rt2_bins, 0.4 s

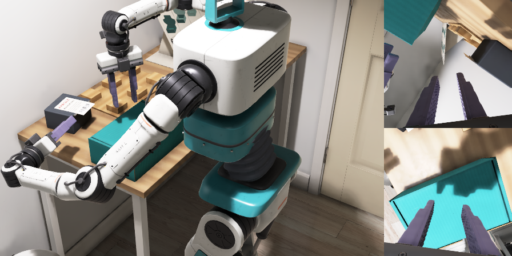R 392 40 179, -4 -2 -100, -52 -85 3, 50. L 518 171 120, 15 -99 3, 73 9 -68, 32. Base. Camera -590 1180 1106, 44 -69 -57, -84 -54 0

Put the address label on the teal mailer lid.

0 123 128 132 129 126 161 164 138 120 120 123 184 130 199 128 128 128
